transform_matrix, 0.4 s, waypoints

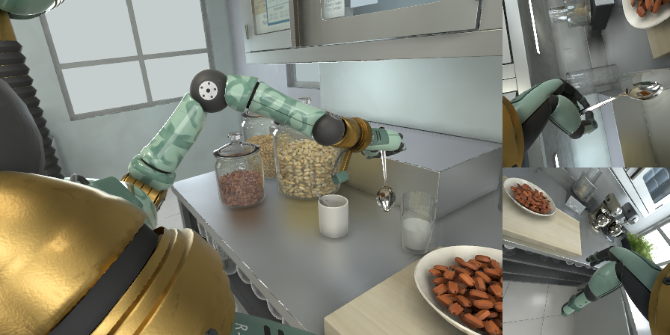R 346 -257 312, 0 0 -100, 100 0 0, 81, tips 13 -10 103, 18 89 104, 3 90 105. L 555 335 263, 22 78 -59, -97 12 -20, 1, tips 14 -27 90, 15 -46 92, 5 -36 59. Camera 341 -340 504, -10 93 -34, 99 7 -11
right matrix: 0.000 1.000 -0.002 0.346 1.000 0.000 0.002 -0.257 0.002 -0.002 -1.000 0.312; gripper: 0.081; thumb: 0.013 -0.010 0.103; index: 0.018 0.089 0.104; middle: 0.003 0.090 0.105
left matrix: 0.083 -0.973 0.216 0.555 -0.620 0.119 0.775 0.335 -0.780 -0.198 -0.593 0.263; gripper: 0.001; thumb: 0.014 -0.027 0.090; index: 0.015 -0.046 0.092; middle: 0.005 -0.036 0.059

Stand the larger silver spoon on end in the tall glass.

right matrix: 0.001 1.000 -0.001 0.347 1.000 -0.001 0.001 -0.256 0.001 -0.001 -1.000 0.312
left matrix: -0.027 -0.908 0.417 0.640 -0.558 0.360 0.748 0.375 -0.830 -0.212 -0.516 0.276; gripper: 0.000; thumb: 0.014 -0.030 0.089; index: 0.015 -0.044 0.091
